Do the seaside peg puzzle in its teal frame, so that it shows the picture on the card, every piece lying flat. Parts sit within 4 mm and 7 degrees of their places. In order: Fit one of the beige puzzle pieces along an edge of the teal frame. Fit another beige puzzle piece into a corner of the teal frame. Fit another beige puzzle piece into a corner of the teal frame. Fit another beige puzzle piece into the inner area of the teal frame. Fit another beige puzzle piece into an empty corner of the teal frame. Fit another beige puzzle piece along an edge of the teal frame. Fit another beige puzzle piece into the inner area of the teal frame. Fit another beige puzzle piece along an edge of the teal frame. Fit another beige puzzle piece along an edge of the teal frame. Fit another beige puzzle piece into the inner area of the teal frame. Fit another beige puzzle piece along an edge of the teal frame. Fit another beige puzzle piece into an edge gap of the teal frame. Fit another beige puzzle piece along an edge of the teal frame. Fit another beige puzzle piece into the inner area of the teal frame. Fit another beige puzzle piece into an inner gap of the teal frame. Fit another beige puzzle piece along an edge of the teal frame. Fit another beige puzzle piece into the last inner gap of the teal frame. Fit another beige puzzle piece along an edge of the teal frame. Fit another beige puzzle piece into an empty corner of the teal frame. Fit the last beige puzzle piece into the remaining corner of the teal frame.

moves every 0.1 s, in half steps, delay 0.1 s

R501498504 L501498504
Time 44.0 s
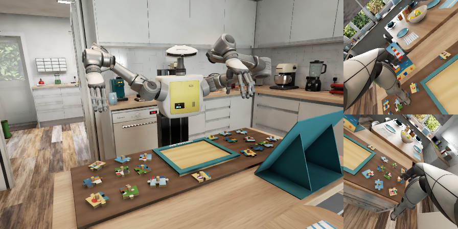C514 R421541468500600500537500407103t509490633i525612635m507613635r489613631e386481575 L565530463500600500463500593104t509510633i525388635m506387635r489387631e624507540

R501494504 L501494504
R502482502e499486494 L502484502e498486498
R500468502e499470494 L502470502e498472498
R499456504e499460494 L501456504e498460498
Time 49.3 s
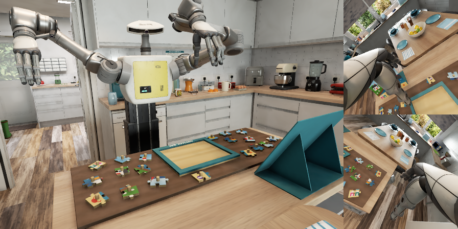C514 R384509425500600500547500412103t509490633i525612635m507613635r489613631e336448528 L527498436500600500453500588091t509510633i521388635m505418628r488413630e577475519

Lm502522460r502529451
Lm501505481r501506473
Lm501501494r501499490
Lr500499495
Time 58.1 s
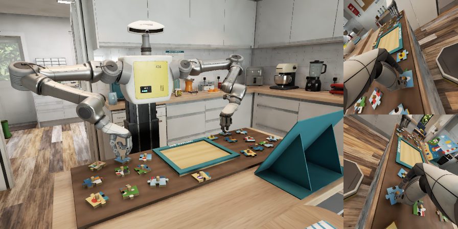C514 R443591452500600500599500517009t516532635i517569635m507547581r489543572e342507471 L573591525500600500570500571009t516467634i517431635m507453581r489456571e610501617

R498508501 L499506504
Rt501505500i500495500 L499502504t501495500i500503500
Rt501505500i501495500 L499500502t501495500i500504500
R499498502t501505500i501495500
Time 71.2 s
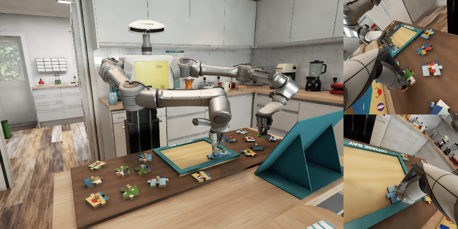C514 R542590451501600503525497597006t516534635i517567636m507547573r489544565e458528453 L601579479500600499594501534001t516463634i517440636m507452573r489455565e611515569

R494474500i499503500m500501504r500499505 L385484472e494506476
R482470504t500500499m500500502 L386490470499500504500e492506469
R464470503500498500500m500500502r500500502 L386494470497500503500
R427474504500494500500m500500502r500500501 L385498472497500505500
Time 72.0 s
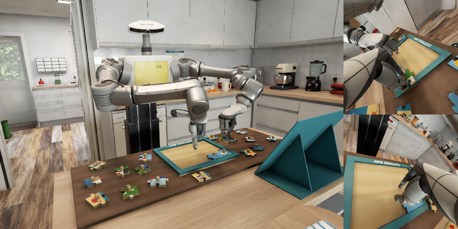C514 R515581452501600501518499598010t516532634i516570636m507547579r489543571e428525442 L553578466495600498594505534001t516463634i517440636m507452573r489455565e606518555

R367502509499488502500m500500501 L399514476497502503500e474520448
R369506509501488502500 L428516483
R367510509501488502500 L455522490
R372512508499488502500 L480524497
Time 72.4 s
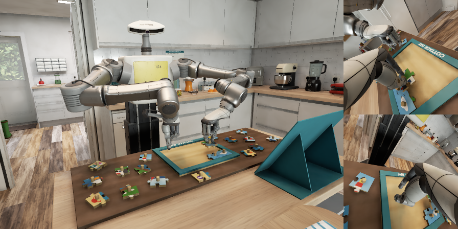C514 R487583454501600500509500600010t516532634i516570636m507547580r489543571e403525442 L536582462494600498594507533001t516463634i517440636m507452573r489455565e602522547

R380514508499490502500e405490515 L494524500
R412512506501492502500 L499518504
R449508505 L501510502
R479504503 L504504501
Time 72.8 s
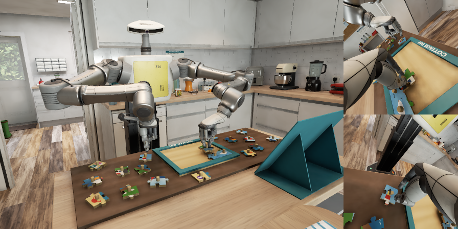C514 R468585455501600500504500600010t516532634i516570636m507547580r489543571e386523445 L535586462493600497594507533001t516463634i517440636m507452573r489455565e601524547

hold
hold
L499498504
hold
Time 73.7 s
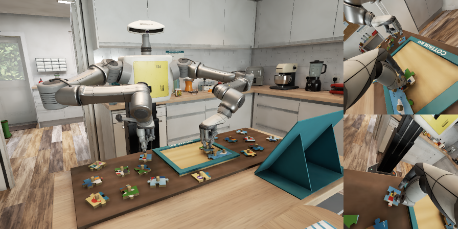C514 R467586455500600500504500600010t516532634i516570636m507547580r489543571e386523445 L536587462493600497594507533001t516463634i517440636m507452573r489455565e601525547

hold
hold
R499512502498498499500 L499498502499498502500
R499526504 L500500500
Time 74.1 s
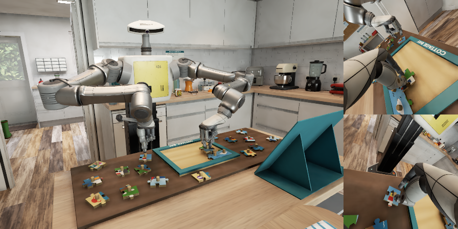C514 R467587455500600500504500600010t516532634i516570636m507547580r489543571e386524445 L536587462493600497594508533001t516463634i517440636m507452573r489455565e601525547

R499528504 L499502502
R499520502t500501500i500497499 L499504502
R499512502t501504501i501494500 L499506502
R499506502t501504500 L499508502
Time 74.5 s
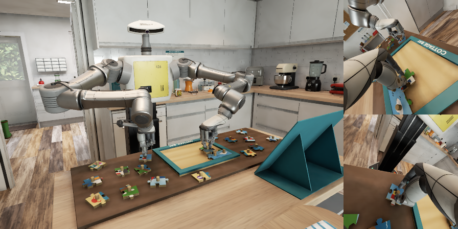C514 R467591455500600500503500600008t516533634i517567635m507547580r489543571e387527445 L536588462493600497594508534001t516463634i517440636m507452573r489455565e601526547

Rt501504500i501495500 L499506502
Rt501505500i500494500
Ri500494500
Rt500501500i500498500
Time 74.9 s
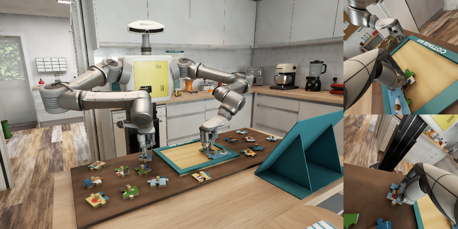C514 R467592455500600500503500600001t516537635i517562636m507547580r489543571e387527446 L536589462493600497594508534001t516463634i517440636m507452573r489455565e601526547

Rt500504498i501495497m500500499r500500499
Rt500505498m500500496r500500497
R499496502t501508498i501493498
R499488504t501507499r500500497
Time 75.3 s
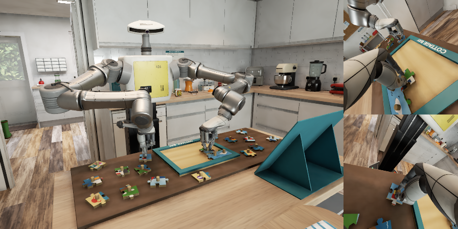C514 R467592455500600500503500600001t516537634i517561635m507548577r490543569e387527446 L536589462493600497594508534001t516463634i517440636m507452573r489455565e601526547

R499480504m500500497r500500497
R499476502t500506498m500500497
R499482502
Rt500507498r500501498
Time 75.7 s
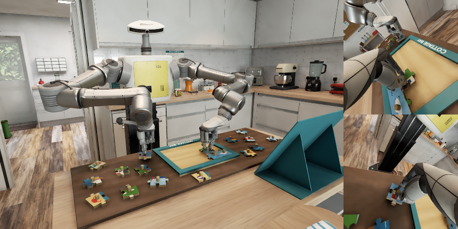C514 R467588455500600500503500600001t516537634i517561636m507548574r490543566e386525445 L536589462493600497594508534001t516463634i517440636m507452573r489455565e601526547

hold
hold
R499488502 L499504502t501496499i501504499
R501476502500502500500 L499508502501500498500t500501500i500501500
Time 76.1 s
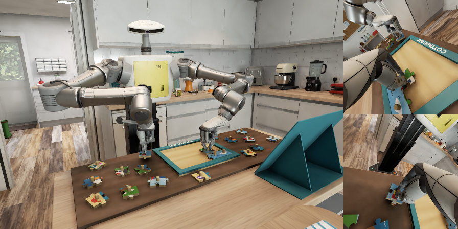C514 R467587455500600500503500600001t516537635i517561636m507548573r489544564e386525445 L536590462493600497594508534001t516463635i517440636m507452573r489455565e601526547

R504466499500510500500 L499508504i500499500
R509466496500524500500 L497504503t500501500
R523474490500548500500e487484501 L498498501i500499500
R536486482500570500500e478488505 L499492502t500501500i500498500
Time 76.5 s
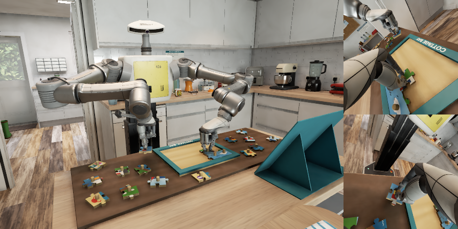C514 R470581454500600500522500598001t516537635i517561636m507548573r489544564e384521445 L536591462493600497594507534004t516465635i517438637m507452573r489455565e600527547

R541492478498584499500 L499490502t499505500i499495500
R543492476499588498500 L499490502t499507500i499491499m500500502r500501503
R545492477499590498500 L499484502t499504500i499493499r500501505
R543494478499590498500t500507498i501493498m500500499 L501478504m500500502r500501505
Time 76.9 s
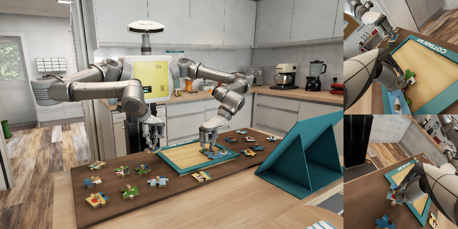C514 R479580448499600499575501566001t516537635i517561636m507548573r489544564e378520447 L536589462493600497594507534013t515471635i516431636m507452574r489456567e601526547

R543496478499592498500t500507498 L503474513500502500500t501498500m500500502r500500504
R545496479499590498500t500507498 L507474529500504500500m500500502
R546498481497590495500t500507498 L516478558501508498500m500500502
R546500481497590495500t500507498 L525484585501512496500m500500502
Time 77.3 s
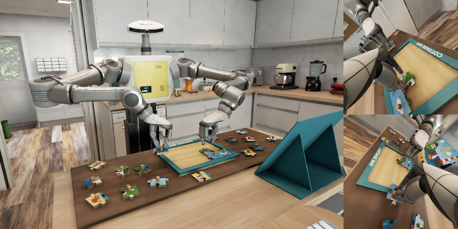C514 R488579443499600500600501506001t516537635i517561636m507548573r489544564e377524448 L538584468494600498595506531012t515469635i516430636m507452577r489456571e604523552

R546502481497590497500t500507498 L528490598501512496500i500501500m500500502e531474570
R547502479496590499500t500507498 L529494603501514496500m500500502
R547504477496592499500t500507498 L531502603503514497500m499500502
R545506477497592497500t500507498 L531506603503514497500
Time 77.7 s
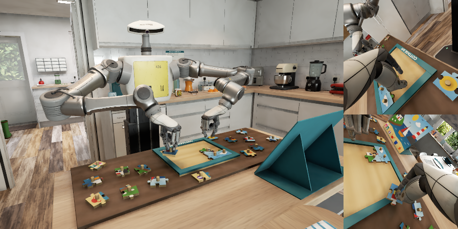C514 R498580438499600500583501444001t516537634i517561636m507548573r489544564e388539449 L544582489497600498598503522011t515469635i516431636m507453579r489456571e610517568

R545506479497588497500t500507498 L529512603503514497500
R540508480496582499500t499507498 L525514595503512495500m500500501
R530512487496560501500t499507498 L517510571503510497500
R516518494498536501500t499507498 L510506542
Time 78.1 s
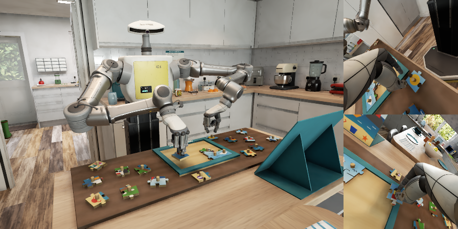C514 R507582433501600499540499409001t516537635i517561636m507548573r489544564e408549450 L550585507500600499599500513011t515469635i516431636m507453580r489456571e613514583

R505522497498518501500t499507498 L502502517
R499522498t499507498
R496518499t499507498
R498512501t499507498 L498498501
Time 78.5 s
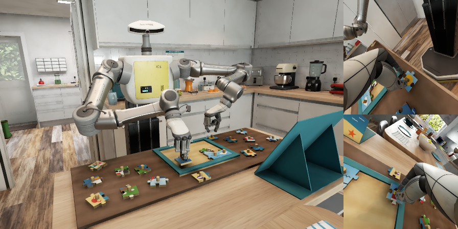C514 R507586433500600498533499406001t516537635i517561636m507548573r489544564e411552452 L551585509500600500599500513011t515469635i516431636m507453580r489456571e613513585

Rt499507498
Rt499507498
Rt499507498
Rt499507498
Rt499507498
Rt499507498
R496498501t499507498 L498498499
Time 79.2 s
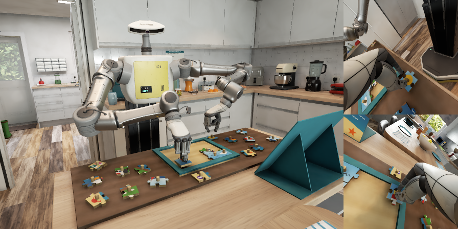C514 R508587433500600498533498406001t516537635i517561636m507548573r489544564e411553452 L551585509500600500599500513011t515469635i516431636m507453580r489456571e613513585

Rt499506498
Rt499506498
Rt499507498
Rt499507498
Rt499507498
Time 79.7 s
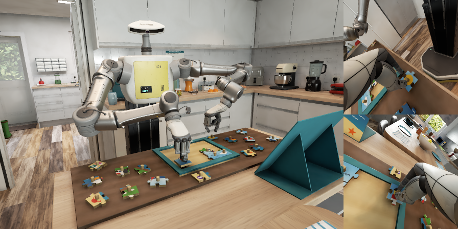C514 R507587433500600498533498406001t516537634i517561636m507548573r489544564e411553452 L551585509500600500599500513011t515469635i516431636m507453580r489456571e613513585

R498498499501500498500t499507498 L496508501
R501500496t499507498 L496522499
R502500494t499507498 L498528499e497512487
Rt499507498 L498524501e498510491
Rt499507498 L498514501t501495500i500504500
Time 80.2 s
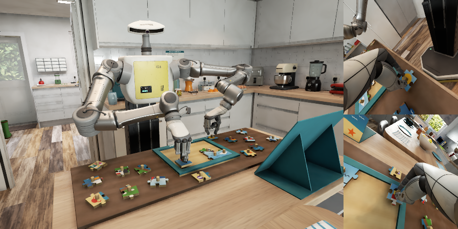C514 R508587432500600499533498406001t516537634i517561636m507548573r489544564e411553452 L551590509500600500599500513011t515469635i516431636m507453580r489456571e613515584

R498500501t499507499 L497510503501500498500t501494500i500505500
R498504501t499507499 L498504501t501494500i500506500
R498510501t499507498 Lt501494500i501506500
R498508501t499507498 Lt501495500i501506500
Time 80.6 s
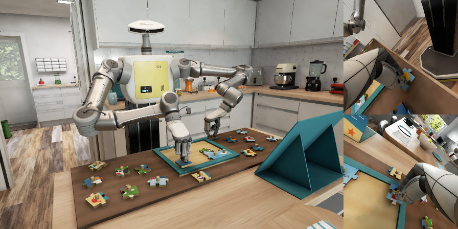C514 R508588432500600499533498406001t516537635i517561636m507548573r489544564e411553452 L551592509500600500599500513003t516463635i517436636m507453580r489456571e613516584

Rt499507498 Lt500498499i500502499
Rt499507498 Lt501495498i501506498m500500498r500500498
Rt499507498 Lm500500496r500500497
Rt499507498 L498496501t501493498i501507498r500500497
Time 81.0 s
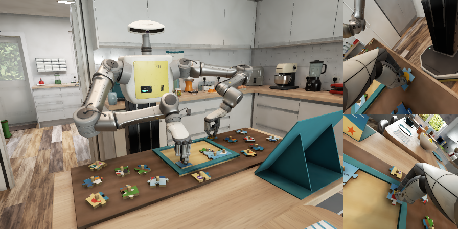C514 R508589432500600499533498406001t516537635i517561636m507548573r489544564e411554452 L551592509500600500599500513001t516462634i517438636m507453579r489456569e613516584

Rt499507498 L498492501m500500497r500500497
Rt499507498 L498484501m500500497r500500497
Rt498507498 L498478501
Rt498507498 L498478501m500500497r500499498
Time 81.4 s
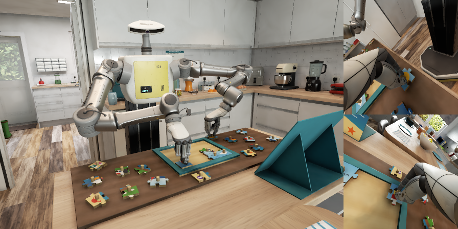C514 R508589432501600499533498406001t516537635i517561636m507548573r489544564e411554452 L551590509500600500599500513000t516462634i517438636m507452575r489456566e613515584

Rt498507498
Rt498507498
Rt498507498
Rt498507498
R498502501t499503499i500497499 L498492501
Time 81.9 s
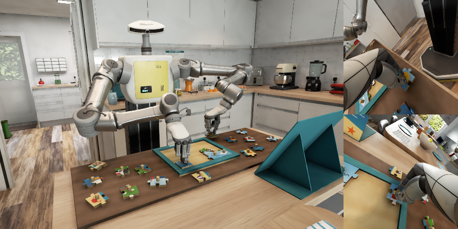C514 R508589432501600499533498406001t516537635i517561636m507548573r489544564e411554452 L551588509500600500599500513001t516462634i517438636m507452573r489455565e613514584

R500506500502500501500t500500499i500499500 L498480501
R500508500t500499500i500501500 L495470495
R498506501i500501500 L492462481
R496502501t500499500i500501500 L484464457
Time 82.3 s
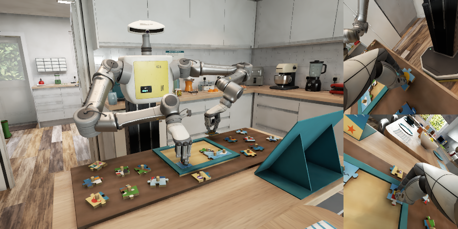C514 R508590432500600499533499406003t516535635i517562636m507548573r489544564e411554453 L550584508500600500599500513001t516462634i517438636m507452573r489455565e613512583

R496494501i500502500 L475474423499502502500
R498490499t499496500i499506500 L467482398
R498492499t499495500i499508500m500499503r500499503 L463486389e472518385
R498488501t499496500m500499505r500499505e504488493 L463490387500500500500
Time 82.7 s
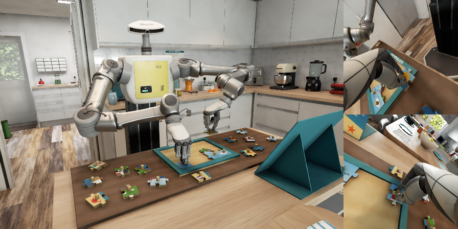C514 R508590432500600499533499406007t516533635i517565636m507548573r489544564e411554452 L545579491499600500599501512001t516462634i517438636m507452573r489455565e609515564

R497482503t500499499i500503499m500500506r500499506 L463494387
R491476502500496500500m500499503 L463498389
R479472501500488500500t500501500m500500502 L463504389498502501500
R453474496502468501500m500500502r500500501 L464508391
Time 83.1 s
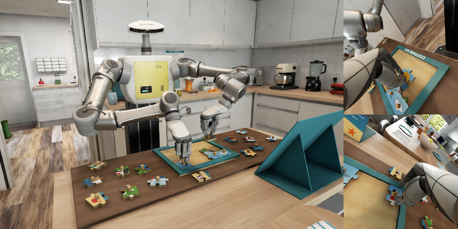C514 R507586432500600499535499406010t515531634i517569635m507547579r490543570e409551451 L538578467498600501599501511001t516462634i517438636m507452573r489455565e599519541

R421482494502444501500 L464512393
R396490494500428500500 L469518411e436512421
R384496493501422498500 L478522441
R386502493502434499500 L493524473
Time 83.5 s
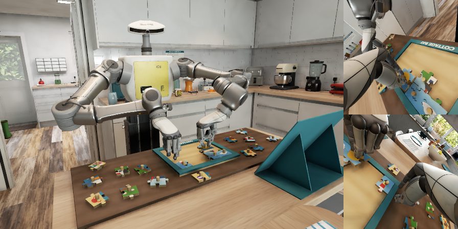C514 R490583430500600499570500429010t515531635i517570635m507547580r490543571e379540452 L531582446498600501599502510001t516462634i517438636m507452573r489455565e587522525

R392508494502456499500 L500522494
R412510498502478501500e413444531 L503520503
R441508497502492501500 L505516503
R469504498
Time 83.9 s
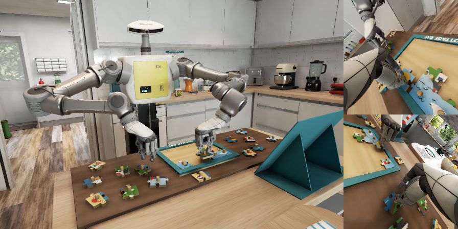C514 R470585429500600500587500451010t515531635i517570635m507547580r490543571e360528459 L530586444498600500599502511001t516462634i517438636m507452573r489455565e585525525

R489502501500500500500 L501504502
R497498503 L499500502
hold
hold
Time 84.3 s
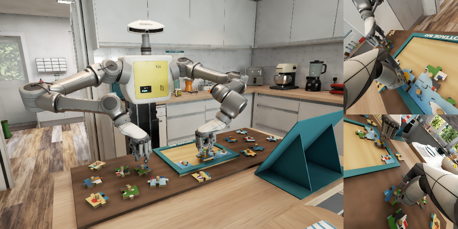C514 R467586429500600500587500451010t515531635i517570635m507547580r490543571e358527460 L530587444498600500599502511001t516462634i517438636m507452573r489455565e585525524

R501498502
hold
R503500503 L503498505
hold
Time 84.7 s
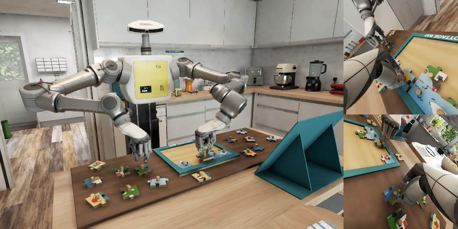C514 R467586429500600500587500451010t515531635i517570635m507547580r490543571e358528460 L530587444498600500599502511001t516462634i517438636m507452573r489455565e585525525

R503498503 L503498505
hold
hold
R501512504
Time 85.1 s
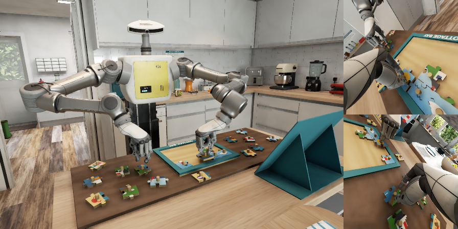C514 R468586429500600500587500451010t515531635i517570635m507547580r490543571e359528459 L531587444498600500599502511001t516462634i517438636m507452573r489455565e585525525

R501526504 L499500504
R499526504 L499502504499500502500
R499520502t500503500 L501504504
R501512502t501506500i500497501 L501506502
